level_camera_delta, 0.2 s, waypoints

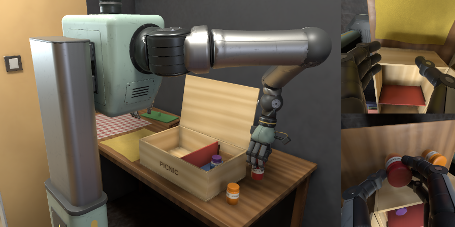R 330 513 936, -13 98 -13, -72 -18 -67, 39, tips 0 -29 145, 23 15 147, 0 28 146, -23 16 147. L -133 425 1262, 0 100 0, 73 0 69, 59, tips 0 40 145, 23 -37 147, 0 -37 147, -23 -38 146. Base. Camera 1437, 0 32 95, 100 0 0

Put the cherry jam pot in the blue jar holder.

R471452512500500500485t500513497i500495498m500495499r500493498 L500500500500500500501t500500500i500499500m500500500r500500500 B500500500
